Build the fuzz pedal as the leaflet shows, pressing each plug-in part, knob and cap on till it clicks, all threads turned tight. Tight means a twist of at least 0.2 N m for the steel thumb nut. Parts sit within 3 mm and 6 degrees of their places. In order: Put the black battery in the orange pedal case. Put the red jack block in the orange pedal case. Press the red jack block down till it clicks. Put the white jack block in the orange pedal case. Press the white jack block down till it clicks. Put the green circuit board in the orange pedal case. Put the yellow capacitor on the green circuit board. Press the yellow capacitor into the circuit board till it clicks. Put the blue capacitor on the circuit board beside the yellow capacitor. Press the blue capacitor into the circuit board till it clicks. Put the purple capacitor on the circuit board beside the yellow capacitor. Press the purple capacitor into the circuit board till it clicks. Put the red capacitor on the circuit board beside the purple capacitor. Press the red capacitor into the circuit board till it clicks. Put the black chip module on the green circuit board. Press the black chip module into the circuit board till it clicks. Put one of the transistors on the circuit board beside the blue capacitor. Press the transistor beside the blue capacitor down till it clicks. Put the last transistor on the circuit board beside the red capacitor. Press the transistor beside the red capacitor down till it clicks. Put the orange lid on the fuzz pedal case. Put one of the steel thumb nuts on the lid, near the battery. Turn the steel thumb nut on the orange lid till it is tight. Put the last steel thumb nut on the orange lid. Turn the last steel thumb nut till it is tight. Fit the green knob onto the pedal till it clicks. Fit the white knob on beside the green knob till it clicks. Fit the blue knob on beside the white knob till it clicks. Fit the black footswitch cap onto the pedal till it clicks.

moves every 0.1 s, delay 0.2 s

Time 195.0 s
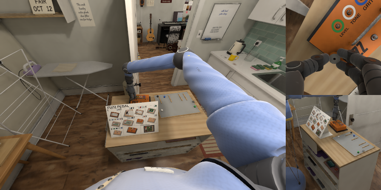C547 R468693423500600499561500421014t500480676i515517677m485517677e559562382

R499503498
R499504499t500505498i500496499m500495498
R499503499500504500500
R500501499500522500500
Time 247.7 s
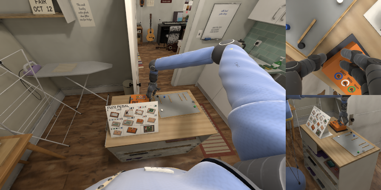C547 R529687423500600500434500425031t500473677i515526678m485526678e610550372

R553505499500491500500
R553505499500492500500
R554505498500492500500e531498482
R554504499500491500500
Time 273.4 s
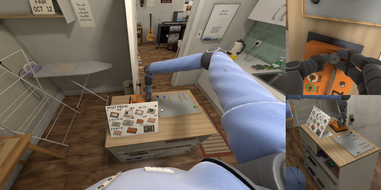C547 R512696424499600500507500400015t500479675i515518676m485516676e598561376

R498499499500451500500
R498499498500449500500t500502500i500499500m500499500
R499499498500449500500t500511497i500491498m500492498
R499499499500453500500t500519493i500484495m500485495e489485504
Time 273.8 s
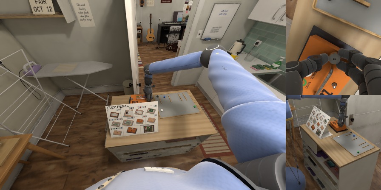C547 R512696424500600499554500416018t500478675i515520677m485517676e595556377

R500499499500472500500t500519492i500483494m500485494
R499499499500490500500t500520491i500482493m500484494
hold
Rt500519492m500486495
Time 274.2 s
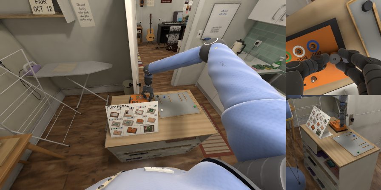C547 R512696424500600499593500464014t500480675i515519677m485515676e591549378

R500499500501506501500t500518492i500483494m500487495
R500499500501525501500
R500499500500543500500t500517493i500486495m500487495e507518498
R500499500500550500500t500514494i500489496m500489496
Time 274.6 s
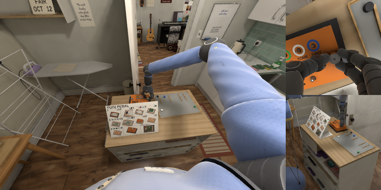C547 R512696424500600500591500458013t500481675i515517677m485515677e593551378

R500499500500551500500t500512496i500491497m500491497
R500499499500550500500t500505499i500496499m500496499
R500499499500550500500t500499500i500501500m500501500e506517497
R500500499500524500500t500498500i500502500m500502500
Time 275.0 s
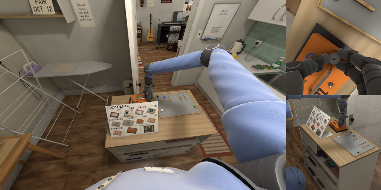C547 R512696424500600499547500412013t500480675i515517677m485515677e596557377

R499500499500484499500
R498500498500458499500
R498500498500451500500
R499499498500449500500t500502500i500498500m500498500
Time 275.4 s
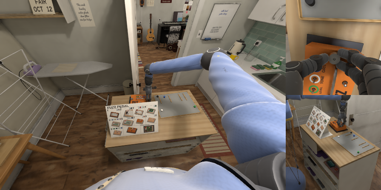C547 R512696424500600500528500404017t500478675i515519677m485517677e595558377

R499499499500448500500t500512496i500491497m500491497e488482504
R499500499500458500500t500520492i500484494m500485494
R500499499500496500500t500520491i500483493m500484493
R500499500500533500500i500483494m500484494
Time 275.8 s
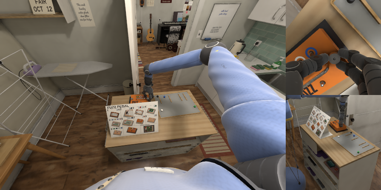C547 R512695424500600500582500442016t500479675i515519677m485516677e593551378

R501499500500548500500t500514494i500488496m500488496
R501499499500551500500t500514495m500489496e506519498
R500499499500551500500t500506498i500495498m500495498
R500499499500550500500t500500499i500501500m500501500
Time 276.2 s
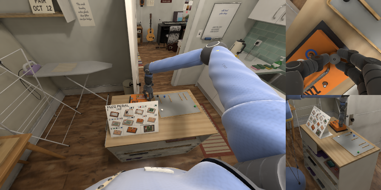C547 R512695424500600499556500417013t500481675i515517676m485515677e595556377

R500499498500524500500t500498500i500502500m500502500
R499499498500484500500i500502500
R498499499500458499500e490486503
R498499499500450500500
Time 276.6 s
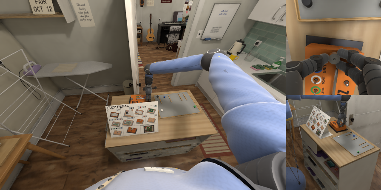C547 R512696424499600499512499401017t500478675i515519677m485517677e597560376

R498499498500450500500t500497501i500502501m500502501
R499499498501449500500t500506499i500494499m500495499e490483504
R499499499500458500500t500515495i500487496m500488496
R500499500500496500500t500521491i500482493m500484494
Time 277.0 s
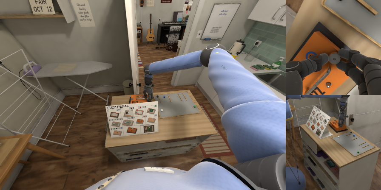C547 R512696424500600499576500435019t500477675i515521677m485518677e593552378

R500499500500533500500
R501499500500549500500t500518492i500484494
R501499500500551500500t500515494i500486495m500488496e506519498
R500499499500551500500t500507498i500494498m500495498
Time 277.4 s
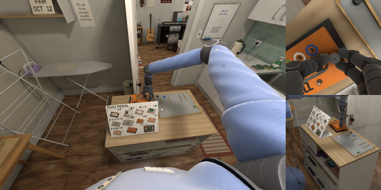C547 R512696424500600499571500429014t500480675i515519677m485515676e595555377

R498499498500551500500t500499500i500502500m500499500
R499499498500525500500t500498500i500506501m500501500
R498500498500485500500
R498500499500459500500e493487502
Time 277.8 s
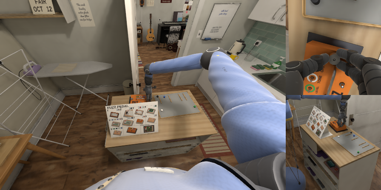C547 R512696424500600499513499401015t500480675i515516676m485517677e597561376

R498499499500451500500
R498499499500450500500t500496502i500498501m500503501
R499499498500450501500e492485503
R500499498500458501500t500502500i500498500m500498500
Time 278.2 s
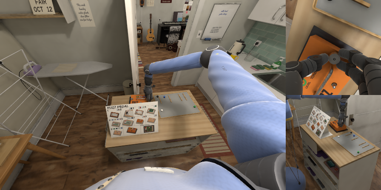C547 R512696424500600499562499422019t500478675i515521677m485518677e594555377

R500500499500495500500t500512496i500491496m500490497
R499500499500533500500t500522491i500484494m500482494
R499499499500549500500t500521491i500485494m500483493e508519497
R500499499500551500500t500515494i500489496m500486495
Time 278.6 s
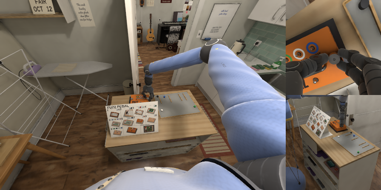C547 R512696424500600499587500450016t500479675i515518677m485518677e593551378

R500499499500551499500t500506498i500496499m500495499
R500499498500550499500t500499500i500501500m500501500
R499499498500524500500t500498500i500503500m500502500
R499500499500484500500m500502500e496495501
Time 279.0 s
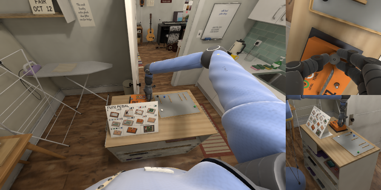C547 R512696424500600499521499402014t500480675i515517677m485517677e597561376

R498500499500458500500
R498499498500450500500
R498499498500449500500t500496502i500499502m500503502e489484504
R499499498500449500500t500503500i500498500m500498500
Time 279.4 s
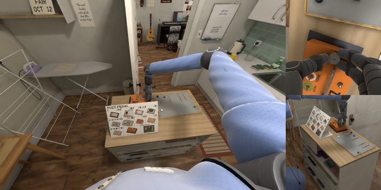C547 R512696424500600499537500407017t500479675i515519677m485518677e596559377

R499499498500458500500t500513496i500490497m500491497
R500500499500496500500t500521491i500483493m500484494
R500500500500532500500m500485494
R500499499500548500500t500519492i500485495m500484494e507520498
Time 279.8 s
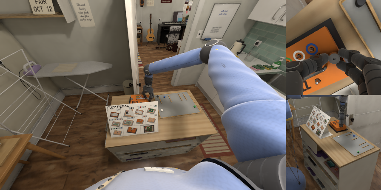C547 R512696424500600499589500454014t500480675i515518677m485517677e593552378

R500499499501551500500t500515494i500488496m500487495
R500499499500551500500t500507498i500495499m500495499
R500499499500550500500t500499500i500501500m500501500e504518498
R500499499500524499500t500498500i500502500m500502500
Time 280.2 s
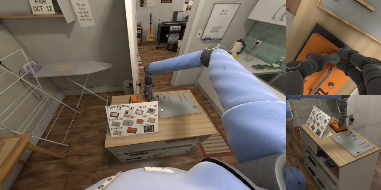C547 R512696424500600500547500412013t500481675i515517677m485516677e596557377

R499500499500484499500
R498499499500458500500m500501500
R498499498500451500500
R498499498500449500500t500497501i500502501m500502501e490484503
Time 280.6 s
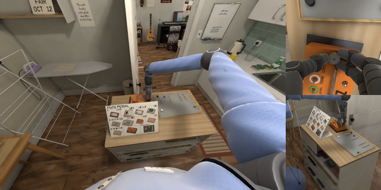C547 R512696424500600500520500402017t500479675i515519677m485518677e596560376

R499499499500448500500t500507498i500495499m500495499
R499499499500458500500t500516494i500487496m500488496
R500499499500496500500t500521491i500482493m500484494
R500499500500533500500e505513498
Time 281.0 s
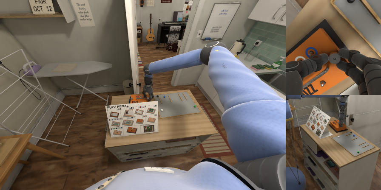C547 R512695424500600499586500449017t500479675i515520677m485517677e592551378

R501499500500549500500t500519492i500483494m500485494
R501499500501551500500t500516494i500485495m500488496
R500499499500550500500t500507497i500494498m500494498
R498499498500550501500t500500499i500502500m500499500e505519498
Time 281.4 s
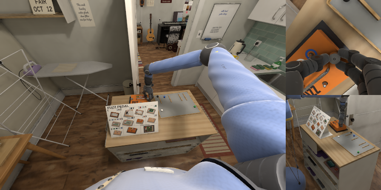C547 R512696424500600499556499417015t500480675i515519677m485516677e596558377

R497500498500525501500t500498500i500506501m500500499
R497499498500485500500t500499500
R497499499500459500500
R498499499500451500500
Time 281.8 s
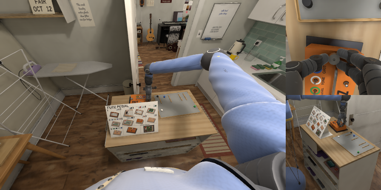C547 R512695424500600499513499401017t500478675i515518677m485518677e596560376

R499499499501450500500t500497502m500503502e490484504
R500499499501449500500t500506499i500494499m500497500
R499500499500453501500t500516494i500486495m500489496
R499500498500472500500t500522490i500482493m500483493
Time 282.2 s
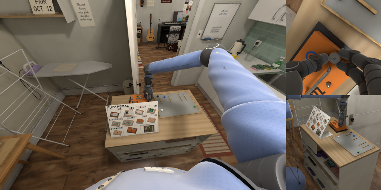C547 R512696424500600500575500434021t500477675i515521678m485519677e593553378

R499499498500490500500t500519492
Rt500519492i500482493m500485495
Rm500486495
R499499499500505500500
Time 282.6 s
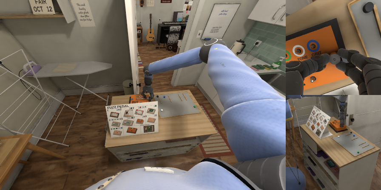C547 R512696424500600499593500464013t500481674i515519677m485516676e592550378

R499499499500524500500
R500499499501542501500t500518493i500483494m500487495e509516498
R500499499501550501500
R500499499500551500500t500514494i500487495m500489496
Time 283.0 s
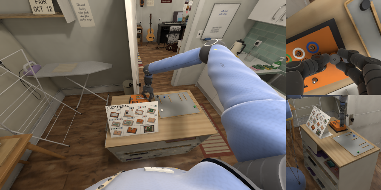C547 R512696424500600499582500443013t500481674i515518677m485516676e594553377

R500499499500550500500t500506498i500496499m500495499
R500499498500550500500t500499500i500502501m500501500
R499499498500524500500t500498500i500504501m500502500
R499500499500484500500i500504500e495496502
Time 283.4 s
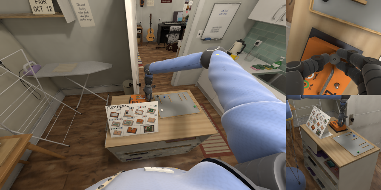C547 R512696424500600500530500405013t500481675i515516677m485516677e597559376

R498500499500458500500
R498499499500450500500
R498499498500449500500t500497501i500501501m500502501e489483504
R499499499500449500500t500507498i500494499m500495499
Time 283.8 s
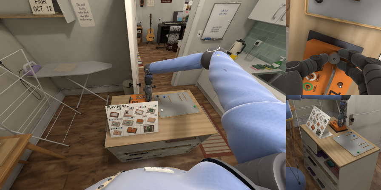C547 R512695424500600500545500411018t500478675i515520677m485518677e595557377

R499499499500458500500t500516494i500486496m500488496
R500499499500496500500t500522491i500482493m500483494
R500499499500533500500t500518492m500486494
R501499499500549500500t500517493i500485494m500486495e508518497
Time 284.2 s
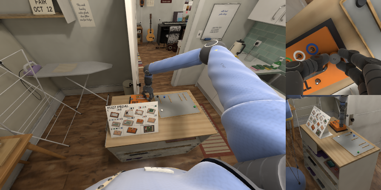C547 R512696424500600500589500455014t500481674i515519677m485516676e593552378

R500499499500551500500t500513495i500488496m500490497
R500499498500551500500t500506498i500495498m500496498
R498499498500551501500t500500499i500501500m500499500
R499499498500525501500t500499500i500505501m500501500
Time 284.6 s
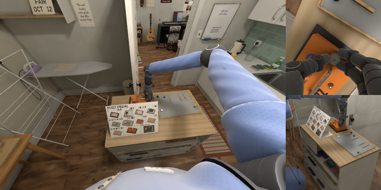C547 R512696424500600500540499408013t500481675i515516677m485517677e596560376

R499499498500485500500t500499500m500501500
R498499499500459500500e489486505
R498500499500451500500
R498499498500450500500t500498501m500502501
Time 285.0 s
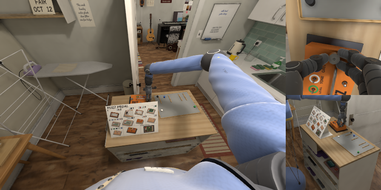C547 R512696424500600499528500404018t500478675i515520677m485518677e596559376

R499499499501450500500t500507498i500494498m500495498
R500500499500458500500t500516494i500486496m500487496
R500499499500495500500t500521491i500482494m500483494
R500499499500533500500i500484494e505512498
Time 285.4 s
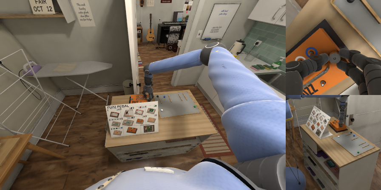C547 R512696424500600500586500449015t500480675i515519677m485517677e593552378

R501499500500549500500t500518492i500486495
R500499499500551500500t500512495i500491497m500490496
R500499499500550500500t500505498i500496499m500496499
R500499499500549500500t500499500i500501500m500501500e506519497
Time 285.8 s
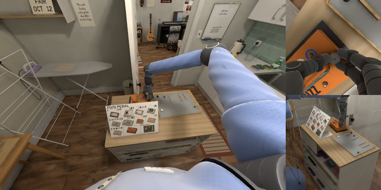C547 R512696424500600499563500422012t500481675i515517677m485515677e595555377

R500499499500524500500t500498500i500502500m500502500
R499499499501485499500i500502500m500502500
R498499498501458499500
R498499499500450500500i500501500e491484503
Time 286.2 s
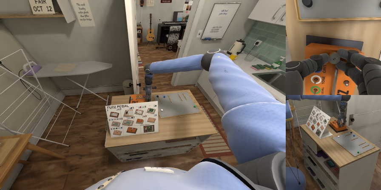C547 R512695424499600499512500401017t500479675i515519677m485517677e597560376

R499499499500450500500t500502500i500498500m500499500
R499499499500449500500t500511496i500491497m500492497
R499499498500459500500t500520492i500484494m500485494
R500499499500496500500t500520492i500483494m500484494
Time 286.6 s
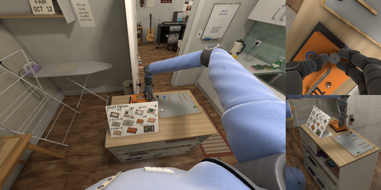C547 R512696424500600500569500428018t500478675i515520677m485518677e595555377

R500499500500533500500i500483494m500484494e504514499
R501499500500549500500t500519492
R501499499500551500500t500515494i500487496m500488496
R501499499500550500500t500506497i500495498m500495498e505519498
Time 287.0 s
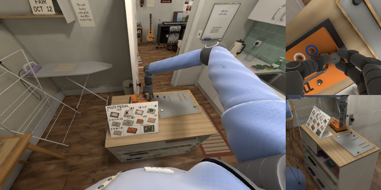C547 R512695424500600500570500429013t500481674i515517676m485515676e595556377

R500499499500550500500t500499500i500501500m500501500
R500499498500525500500t500498500i500502500m500502500
R499499498500484500500i500502500
R498499499500458499500
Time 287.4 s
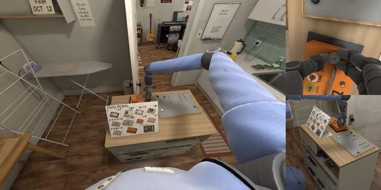C547 R512696424499600499507500400016t500479675i515518677m485517677e598562376

R498499499500451499500e488484504
R498499499500449500500t500496502i500499502m500503502
R499499498500449500500t500503500i500497500m500498500
R500499498500458500500t500512496i500490497m500491497e491486503
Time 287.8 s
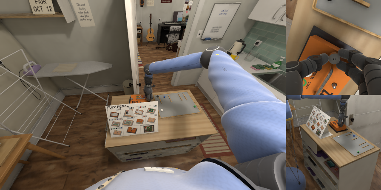C547 R512696424500600499562499421018t500478675i515520677m485518677e594555377

R500500499500496500500t500522491i500483493m500484494
R500499500500533500500
R500499500500549500500i500483493m500484494
R501499499500551500500t500514495i500489496m500489496e509520496
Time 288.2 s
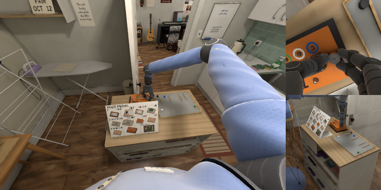C547 R512695424500600500582500443014t500480675i515518677m485516677e594553378

R500499499500551500500t500506498i500495499m500495499
R500499499500550500500t500499500i500501500m500501500
R500499498500524500500t500498500i500502500m500502500
R499500498500484500500i500502500e495496502
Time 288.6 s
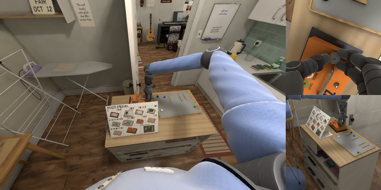C547 R512696424500600499530499405014t500480675i515517677m485516677e597560376

R498500499500459500500i500502500
R498499499500451500500m500501500
R498499498500450500500t500497501i500502501m500502501
R499499498501449500500t500507499i500494499m500495499e489482505
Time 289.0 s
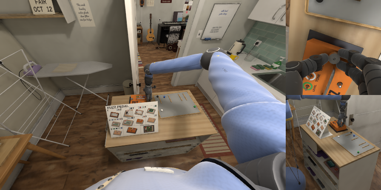C547 R512696424500600499546500411018t500478675i515520677m485518677e596558377

R499499499501458500500t500516495i500486496m500488496
R500499499500495500500t500521491i500482493m500483494
R500499500500533500500t500518492i500484494m500485494
R501499500500549500500i500484494
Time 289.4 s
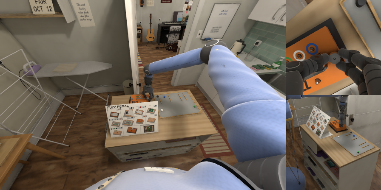C547 R512696424500600500589500455014t500481675i515519677m485516677e593552378

R501499500500551500500t500514494i500488496m500488496
R501499499500551500500t500506498i500495499m500495499e505519498
R500499499500550500500t500499500i500501500m500501500
R500499499500524500500t500498500i500502500m500502500
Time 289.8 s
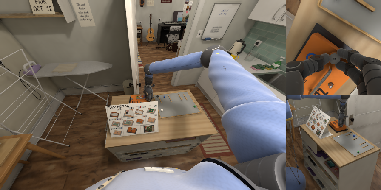C547 R512696424500600500539500408013t500481675i515517677m485516677e597560376

R499500499500484500500i500503500m500502500
R498500498500458500500t500499500
R499499498500451500500m500501500e490483504
R499499499500450500500t500497501i500498501m500503501
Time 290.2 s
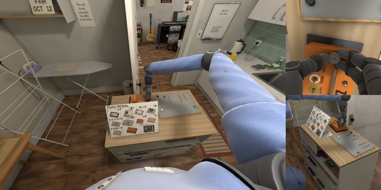C547 R512695424500600499529500404017t500479675i515520677m485517677e596559376

R499499498501449500500t500504500i500497500m500497500
R499499498500453500500t500513496i500490497m500489497
R499499499500472500500t500522491i500483493m500483494
hold
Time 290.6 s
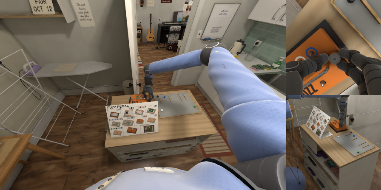C547 R512696424500600500586500450017t500478675i515520678m485517677e593552378

Ri500483494m500484494
R500499500500500500500t500518492i500484494m500485494
Rt500517493i500485495m500486495
Rm500487495
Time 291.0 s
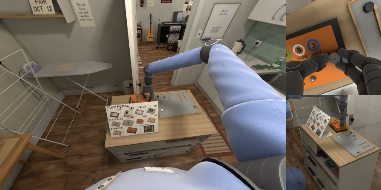C547 R512696423500600499593500464014t500480675i515519677m485515677e592551378

R499499500501506500500t500516493i500486495m500488495
R499499500501525500500t500516494
R500499500500543500500t500515494i500487495e505517499
R500499500500550500500i500487496m500489496
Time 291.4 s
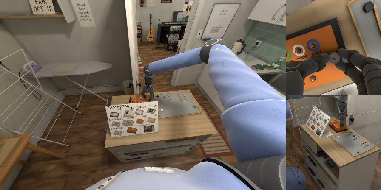C547 R512696424500600500591500458014t500480675i515519677m485515677e594553378

R500500500500551500500t500513495i500489496m500491496
R501500499500551500500t500505498i500496499m500496499
R501500499500551500500t500499500i500501500m500501500e506519497
R501500499500525500500t500498500i500502500m500502500
